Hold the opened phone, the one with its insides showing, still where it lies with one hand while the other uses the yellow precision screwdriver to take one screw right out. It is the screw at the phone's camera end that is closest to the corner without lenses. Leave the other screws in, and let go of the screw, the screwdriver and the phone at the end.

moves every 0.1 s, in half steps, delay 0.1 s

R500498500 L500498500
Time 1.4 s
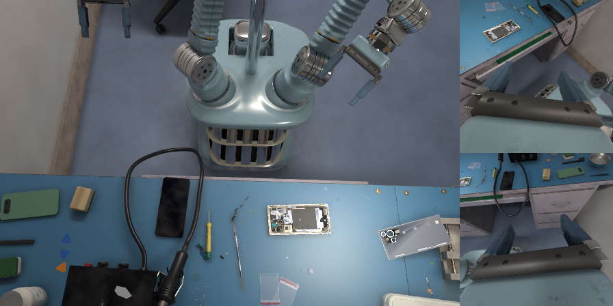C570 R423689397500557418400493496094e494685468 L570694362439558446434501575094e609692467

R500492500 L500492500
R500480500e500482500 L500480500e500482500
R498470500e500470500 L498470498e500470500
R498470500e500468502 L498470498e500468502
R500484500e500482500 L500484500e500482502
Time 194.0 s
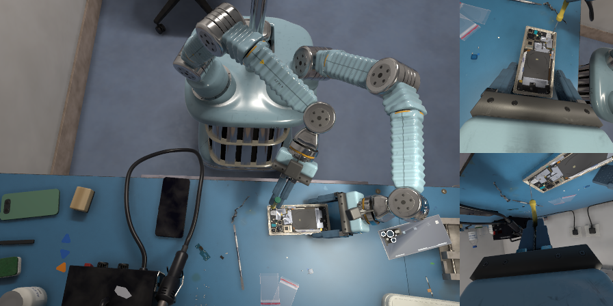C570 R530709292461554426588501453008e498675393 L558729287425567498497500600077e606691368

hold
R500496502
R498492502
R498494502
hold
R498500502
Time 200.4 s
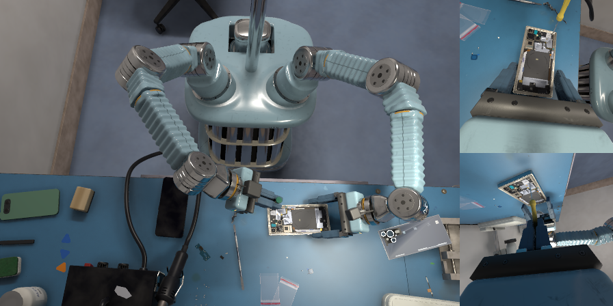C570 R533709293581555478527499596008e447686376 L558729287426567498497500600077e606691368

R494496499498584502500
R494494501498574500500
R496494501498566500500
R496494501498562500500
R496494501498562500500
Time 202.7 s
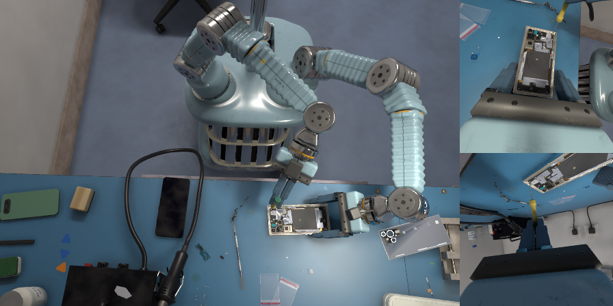C570 R530709292461554425589501454008e498674394 L558729287425567498497500600077e606691368

R498504500
R498504500500494500500
R498504500502486500500
R498504500502478500500
R498504500502472500500
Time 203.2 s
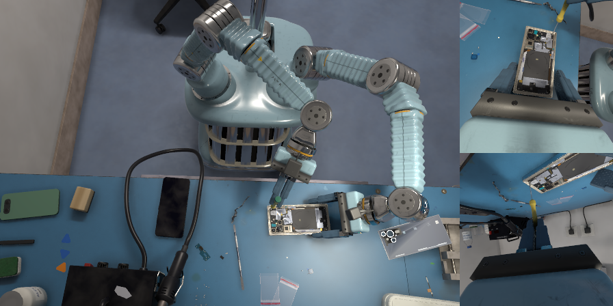C570 R531709292465553423591501459008e496673395 L558729287425567498497500600077e606691368

R498504500502466500500
R498504500502466500500
R498504502502466500500
R498504502502466500500
R498504502502466500500
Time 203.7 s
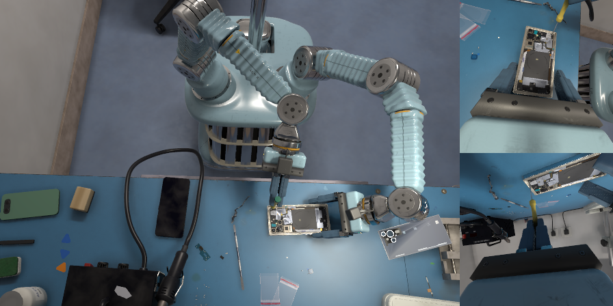C570 R531709292491553415599500490008e481669400 L558729287425567498497500600077e606691368

R500504500502466502500
R500504500504466501500
R500504500504466501500
R500504502502466502500
R500504502502466502500
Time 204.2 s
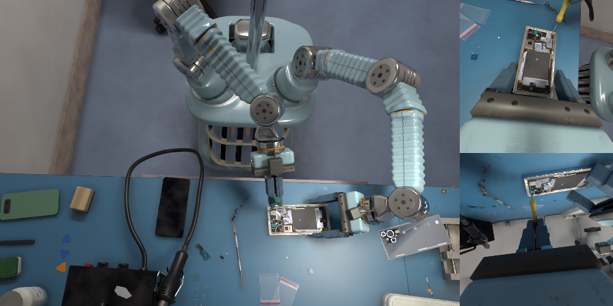C570 R531709292516554417598500519008e470668402 L558729287425567498497500600077e606691368

R498504502502466500500
R498504502502466500500
R500504502500466502500
R500504502500466502500
R500504502502466502500
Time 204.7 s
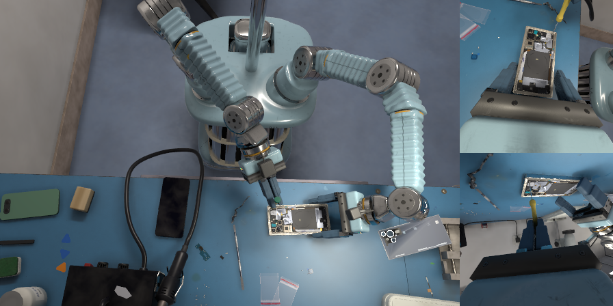C570 R531709292537554424589500545008e463669401 L558729287425567498497500600077e606691368

R500504502502466502500
R500504502502466502500
R500504502500466502500
R500504502500466502500
R500504502500466500500
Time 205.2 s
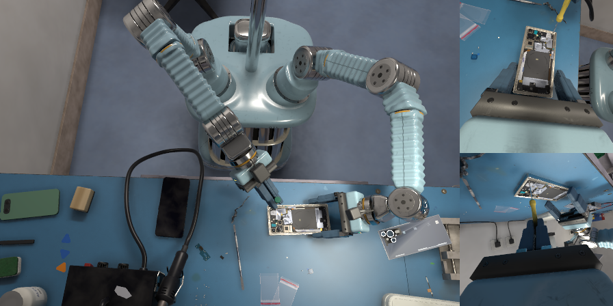C570 R532709292557554439573500568008e455672396 L558729287425567498497500600077e606691368

R500504500502466500500
R500504500502466502500
R500504502500466502500
R500504502500466500500
R500504502500466500500
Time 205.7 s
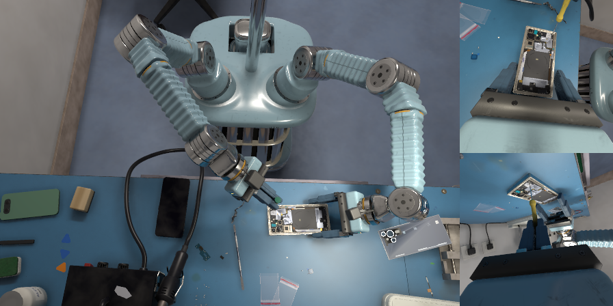C570 R532709292574554460548499588008e448680385 L558729287426567498497500600077e606691368

R500504502500464500500
R500504502500466500500
R500504502500466500500
R502504502498466502500
R502504502500464502500
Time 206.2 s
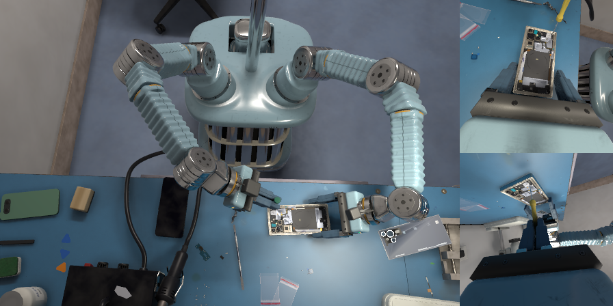C570 R532709293583554484520499598008e447688373 L558729287426567498497500600077e606691368

R502504502500466500500
R502504502500468500500
R502504502498472500500
R502504502498478500500
R500504502
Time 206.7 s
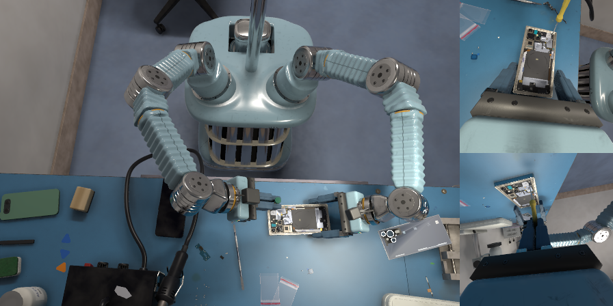C570 R532709293584554505494499600008e453697362 L558729287426567498497500600077e606691368

R500504502500496500500
hold
hold
R502498502
R502492502500502500500
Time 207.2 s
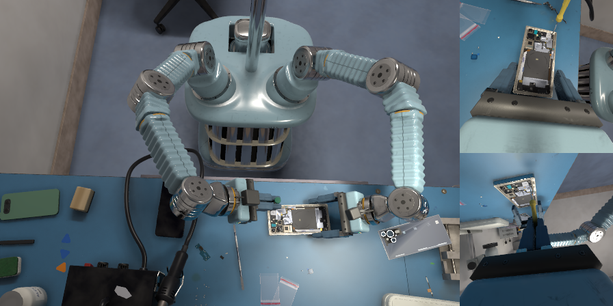C570 R532709293584554507492499600008e453697361 L558729287426567498497500600077e606691368

R502490502500516500500
R500490502498534500500
R498492500498554500500
R496496499500572502500
R496496499500582502500
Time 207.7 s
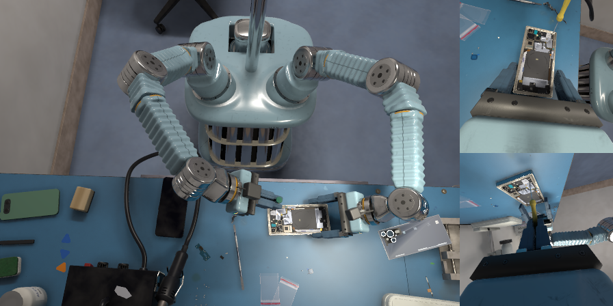C570 R533709293583554484520499598008e448690370 L558729287426567498497500600077e606691368

R496498499498586502500
R494498501498586502500
R494494501498576500500
R496492501498566500500
R496494501498560500500
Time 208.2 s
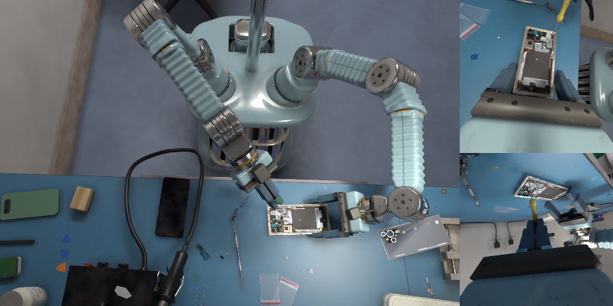C570 R532709292553555435578500563008e455673395 L558729287426567498497500600077e606691368

R498494502498562500500
R496494501498570500500
R496494499498578502500
R496490499496584502500
R496490501496584502500
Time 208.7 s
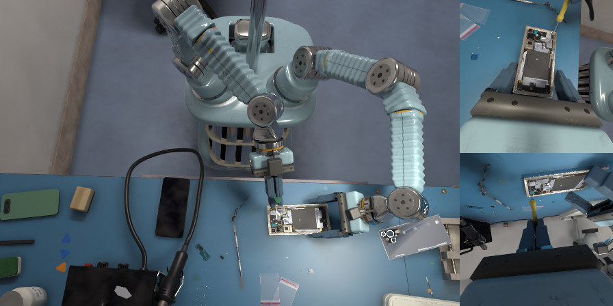C570 R531709292508555417600500509008e472668401 L558729287426567498497500600077e606691368

R497492504496580502500
R497494504496566502500
R499496504498548500500
R498498502498526500500
R498500502
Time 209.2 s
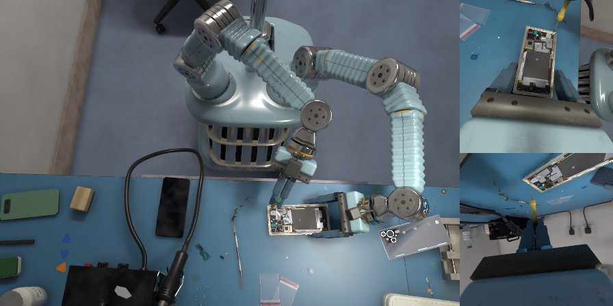C570 R530709292462554425589501455008e496674395 L558729287425567498497500600077e606691368

R496500502
R498500502500500500500
hold
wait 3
R500498502
hold
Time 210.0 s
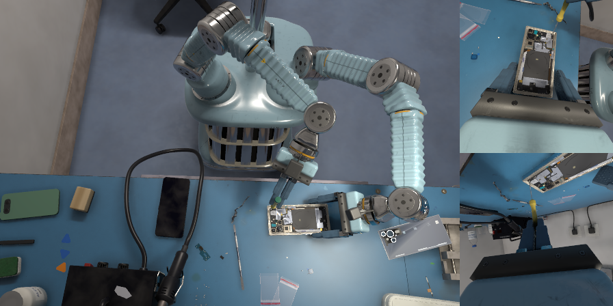C570 R530709292460553425589501454008e498674394 L558729287425567498497500600077e606691368

R498500502
R498502502
R498502502
R498506502
R498508500
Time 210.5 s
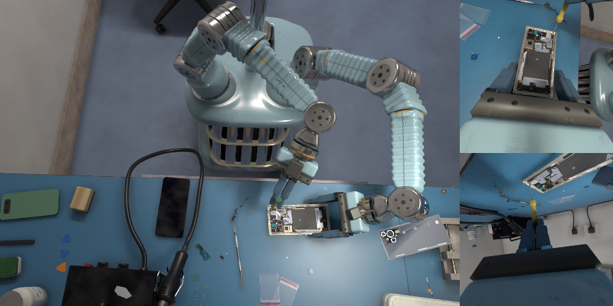C570 R531709292460553425589501454008e499674394 L558729287425567498497500600077e606691368

R498510500502494500500
R496510501502486500500
R496510501504478499500
R496510499504472499500
R498510498504468499500
